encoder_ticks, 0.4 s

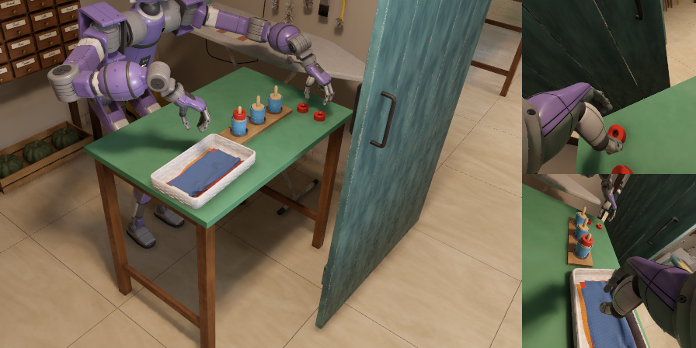R joints 110 63 -71 105 97 -64 -16, 523 -201 952, 0 0 -100, 56 83 0, 21, tips 15 29 124, 21 64 125, 4 65 125, -13 65 122. L joints 97 47 -55 78 50 -72 36, 668 321 900, -1 -1 -100, -98 -19 1, 61, tips 15 -9 125, 24 -84 125, 6 -84 126, -10 -40 66. Torso joints 362. Base. Camera 1549 -1184 1853, -47 63 -61, 77 63 5
3294,2766,1242,3244,3149,1319,1861,21,15,29,124,21,64,125,4,65,125,-13,65,122,3148,2587,1424,2937,2614,1233,2453,61,15,-9,125,24,-84,125,6,-84,126,-10,-40,66,362,0,0,2048

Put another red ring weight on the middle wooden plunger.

3294,2766,1242,3244,3149,1319,1861,21,15,28,124,21,65,125,4,65,125,-13,65,122,3108,2586,1402,2868,2600,1326,2447,61,15,-8,125,24,-85,125,6,-84,126,-10,-40,66,362,0,0,2048
